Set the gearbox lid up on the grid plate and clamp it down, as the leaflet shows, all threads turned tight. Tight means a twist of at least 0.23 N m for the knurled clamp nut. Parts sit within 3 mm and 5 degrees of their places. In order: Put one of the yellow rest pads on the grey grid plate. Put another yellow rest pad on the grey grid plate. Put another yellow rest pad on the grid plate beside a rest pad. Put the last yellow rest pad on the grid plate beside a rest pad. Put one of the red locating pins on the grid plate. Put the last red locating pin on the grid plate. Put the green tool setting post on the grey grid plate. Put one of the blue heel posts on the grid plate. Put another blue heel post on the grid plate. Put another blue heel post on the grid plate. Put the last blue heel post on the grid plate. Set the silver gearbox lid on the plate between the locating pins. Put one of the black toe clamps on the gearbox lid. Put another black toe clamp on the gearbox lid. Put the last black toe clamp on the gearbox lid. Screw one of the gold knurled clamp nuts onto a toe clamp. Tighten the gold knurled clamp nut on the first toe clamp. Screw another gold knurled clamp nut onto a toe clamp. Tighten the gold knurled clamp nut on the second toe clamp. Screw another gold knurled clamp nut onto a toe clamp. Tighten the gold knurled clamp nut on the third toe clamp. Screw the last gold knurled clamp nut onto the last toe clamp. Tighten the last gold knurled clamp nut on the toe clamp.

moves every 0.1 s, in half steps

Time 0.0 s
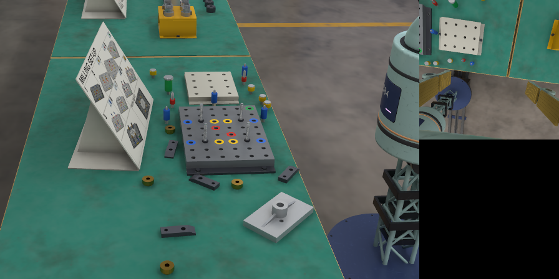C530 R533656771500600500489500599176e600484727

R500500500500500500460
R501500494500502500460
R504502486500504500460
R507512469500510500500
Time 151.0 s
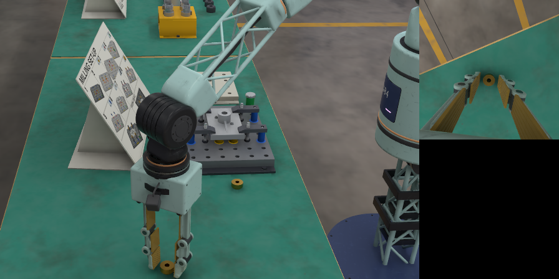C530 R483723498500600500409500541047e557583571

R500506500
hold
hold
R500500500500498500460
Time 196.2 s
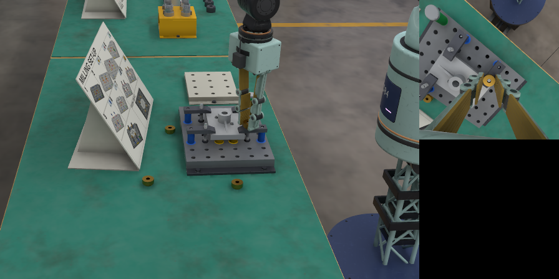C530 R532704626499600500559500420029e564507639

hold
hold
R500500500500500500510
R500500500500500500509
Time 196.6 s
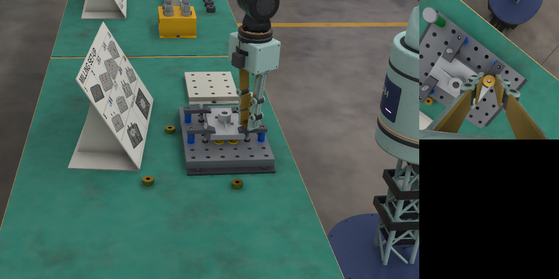C530 R532704626500600500558500419028e564507638

hold
hold
hold
R500490500
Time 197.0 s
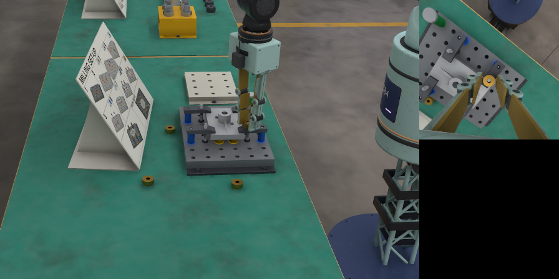C530 R532704626500600500558500418038e564507638

R498478499500498500500
R493462496500492500500
R487454490500484500509
R475456483500470500500
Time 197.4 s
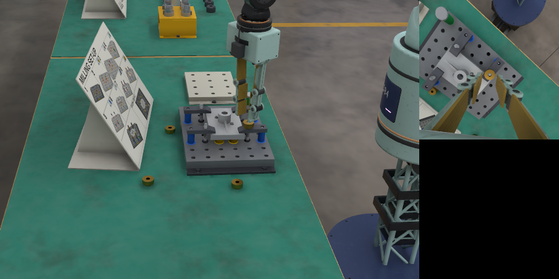C530 R529696624499600500565500424042e569502640

R464468474501456498500
R455482469501448498500
R456492468500446500500
R454498468500446500500
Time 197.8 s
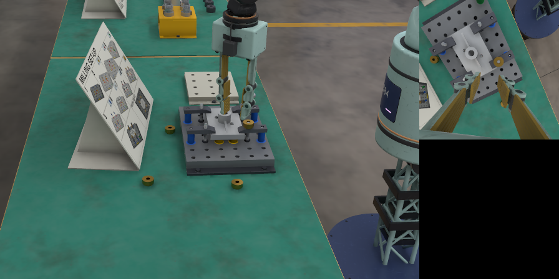C530 R520692617500600501590500456047e570502639

R454502468499446502500
R454506468497446501500
R455510469497446501500
R454512468499446502500
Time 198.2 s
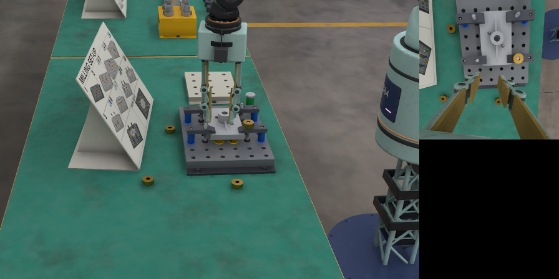C530 R510693611501600500600499497047e565507635

R455514467499446502500
R455514467498448503500
R455516469498448503500
R455516469498446503500
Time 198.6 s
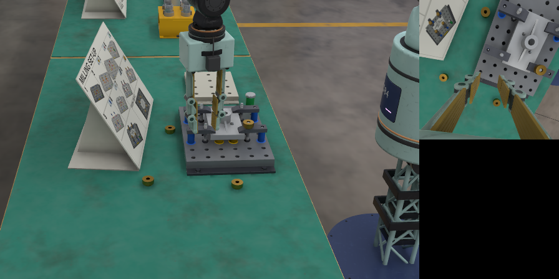C530 R500696603501600501593499538047e560514631

R454518468499446502500
R455520469499448502500
R456522468498448503500
R455522469498448503500
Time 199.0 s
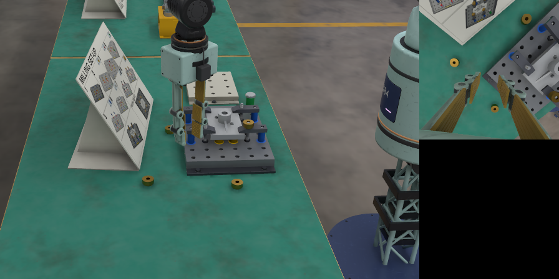C530 R490701596501600501569499572047e555522627

R455522469498448503500
R455522469499448502500
R456522468499446502500
R455526467498446503500
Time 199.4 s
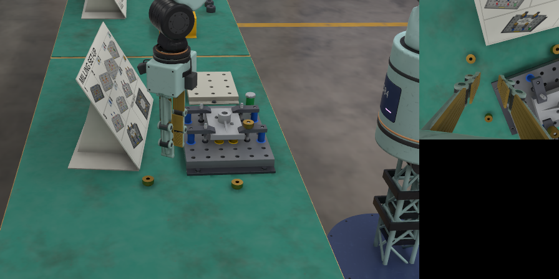C530 R480706589501600501534499594047e549531623

R457528470498448503500
R455528469498448503500
R457528470498450503500
R461528472498456503500
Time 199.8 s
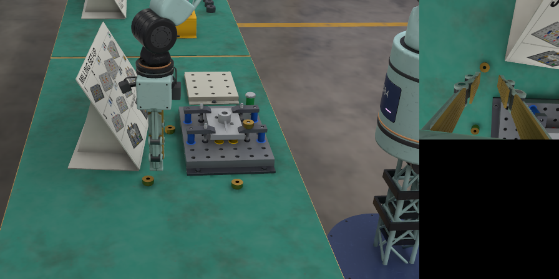C530 R470712583501600501495499600047e544541619

R468526476498462503500
R477522484498472503500
R485514489498484503500
R495506497
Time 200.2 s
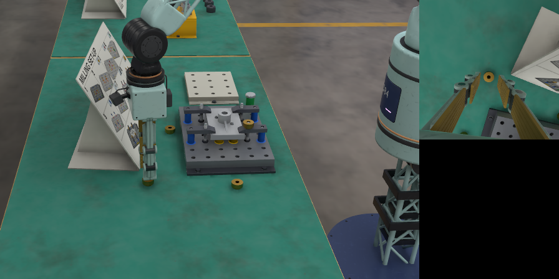C530 R465716579500600500476500597047e540548617

R498502499499500502500
hold
R500500500
hold
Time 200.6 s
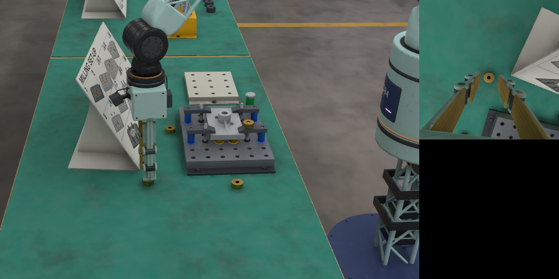C530 R465716579500600500477500597047e541548617

hold
R500506500
R500516500
R500526500
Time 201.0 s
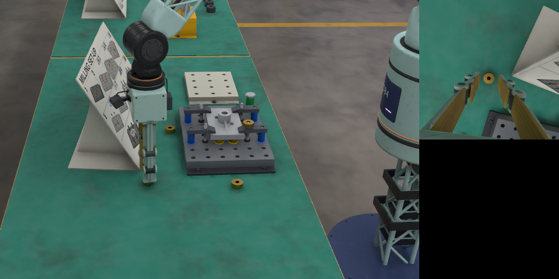C530 R465718579500600500477500597047e540549616

R500532500
R500528500
R500520500
R500508500
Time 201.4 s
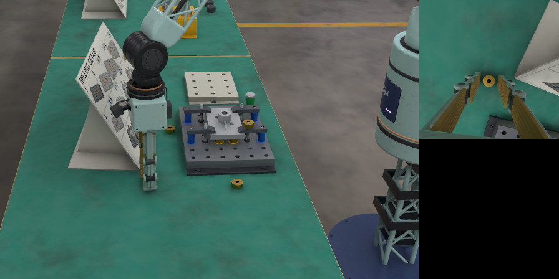C530 R465724579500600500477500597047e538554616

hold
hold
R500500500500500500460
R500500500500500500460
R500500500500500500460
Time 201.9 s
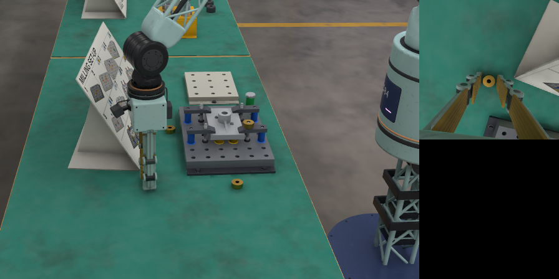C530 R465724579500600500477500597034e538554616

R500500500500500500466
hold
hold
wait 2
R502490501500498500500
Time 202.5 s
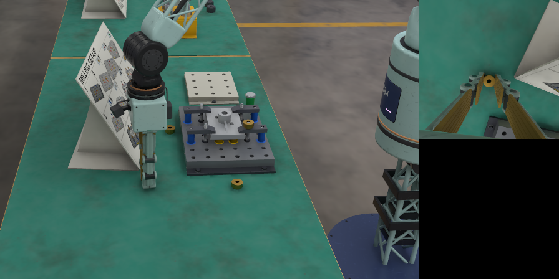C530 R465724579500600500477500597028e538554616

R504478505500494500500
R508464514500484500500
R511458525500474500500
R515456534501462498500
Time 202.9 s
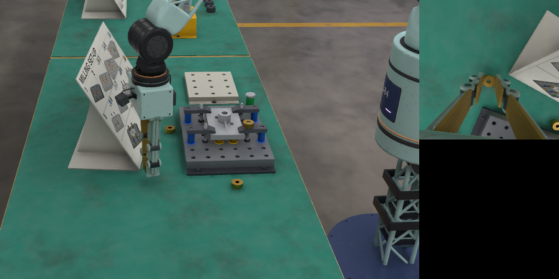C530 R467716584499600500461500592028e541547618

R518462541501452498500
R520468544502450497500
R521472547502448497500
R520474549501448498500
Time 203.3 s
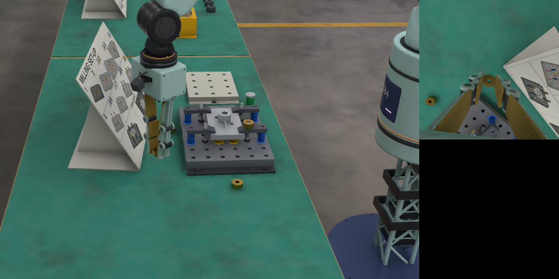C530 R472709593499600499428500570028e544537625

R521480547501448498500
R521480547502446497500
R521482547504446498500
R522482550501448498500
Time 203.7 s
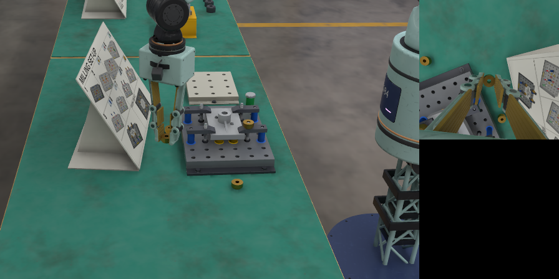C530 R476705603499600499408500539028e546529631

R523486548501448498500
R520486549501446498500
R523486548503446499500
R523488548503446499500
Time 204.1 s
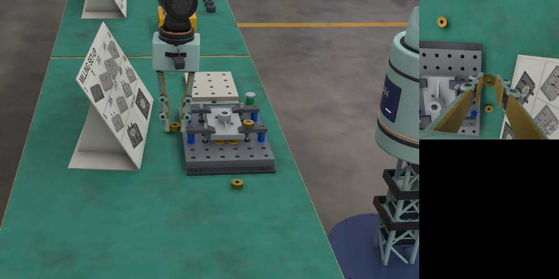C530 R482702615499600499400499493028e549523638

R523488548503446499500
R522490550502446497500
R520492549501448498500
R520492549501448498500
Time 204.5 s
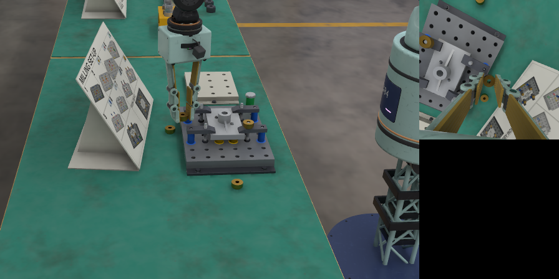C530 R486700626499600499411499453028e551518645

R523492548503446499500
R525492549503446499500
R524494551501446498500
R522494550501446498500
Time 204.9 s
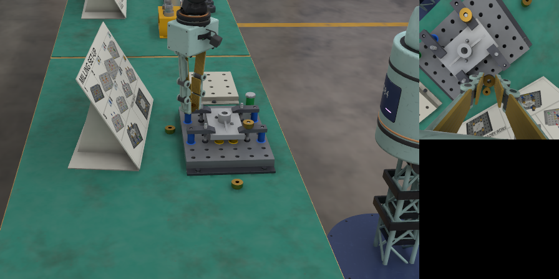C530 R491698635499600499435499424028e553514651

R522498550501446498500
R522498550503448499500
R521500547503448499500
R521502543501454498500
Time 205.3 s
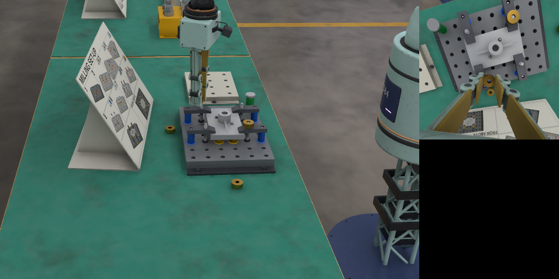C530 R497698647500600499475499403028e554511658

R515504537501462498500
R511508525503474499500
R506510513503484499500
hold
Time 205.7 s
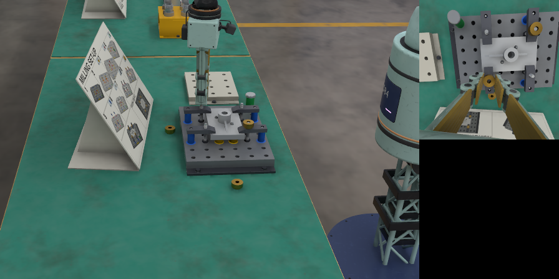C530 R499700652500600500493500400028e554511662

hold
R500498500
hold
R500500500
R500506500
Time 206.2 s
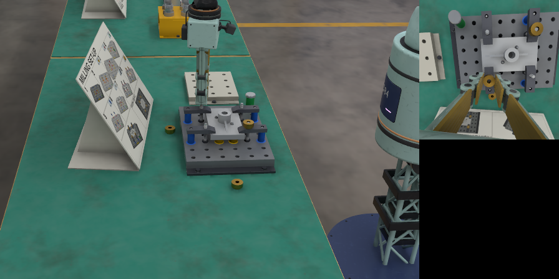C530 R499700652500600500493500400028e553511661

R500510500
R500510500
R500510500
R500508500
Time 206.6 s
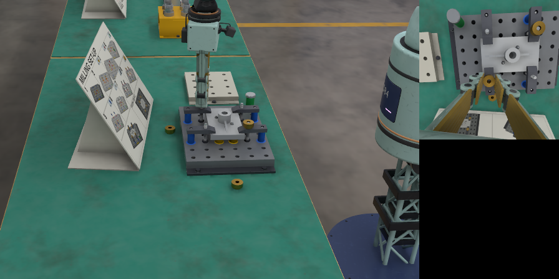C530 R499702652500600500493500400028e552513661

R500508500
R500506500
R500506500500504500500
R500504500500534500500
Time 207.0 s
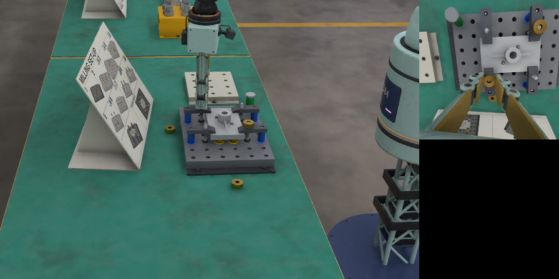C530 R499703652500600500492500400028e551513661

R500504500500564500500
R499504502500578500500
R499504502500580500500
R500504500500580500500
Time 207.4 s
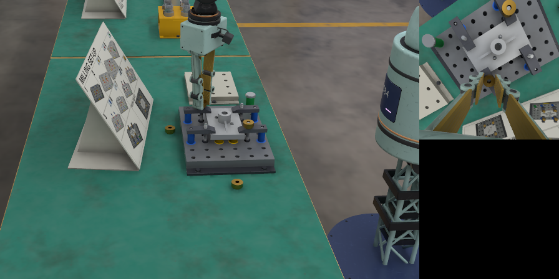C530 R499703652500600500441500419028e551514661

R499504502500580500500
R499504502500580500500
R501504503500580500500
R501504503500580500500
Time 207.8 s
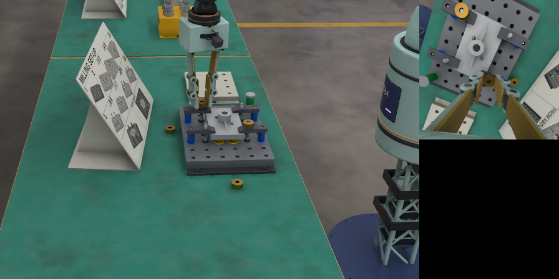C530 R499703652500600500408500461028e551514661

R501504503500580500500
R501504503500578500500
R502504501502580501500
R502504501500580500500
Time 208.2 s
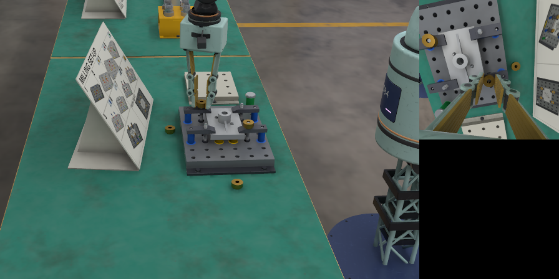C530 R498703652500600500404500529028e551513661

R502504501500580500500
R501504503500580500500
R501504503501578498500
R502504501501580498500
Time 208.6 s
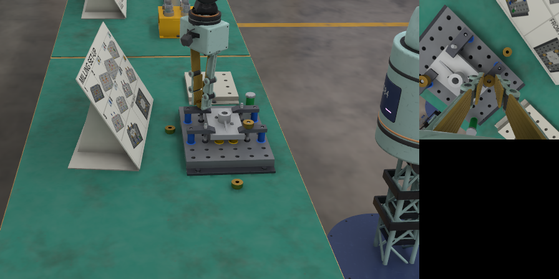C530 R498703652500600500438500579028e551513661

R502504501501580498500
R502504501500580500500
R502504501500580500500
R502504501500578500500
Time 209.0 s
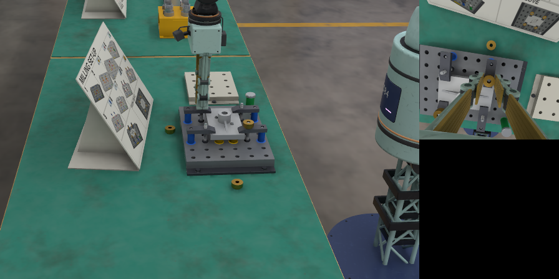C530 R498703652499600500495500600028e551514661

R502504501498580499500
R502504501498580499500
R502504501500580500500
R502504501500578500500
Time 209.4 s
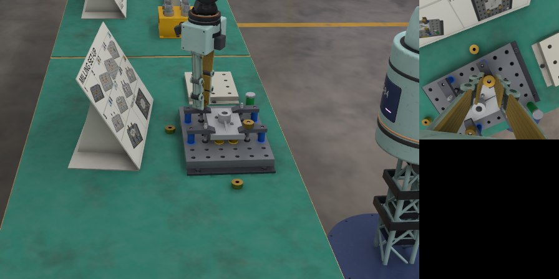C530 R498703652499600500554500584028e551514661

R502504501498578499500
R502504501498580499500
R502504501500580500500
R500504500500580500500
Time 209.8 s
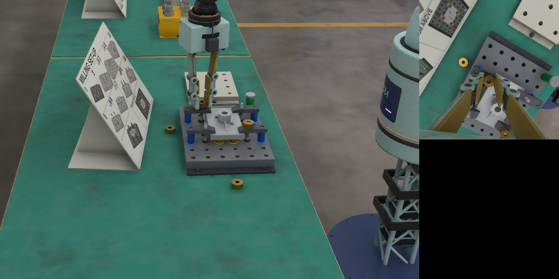C530 R498704652500600500592500539028e551514661

R500504500500580500500
R500504500500580500500
R500504500500580500500
R500504500498580499500
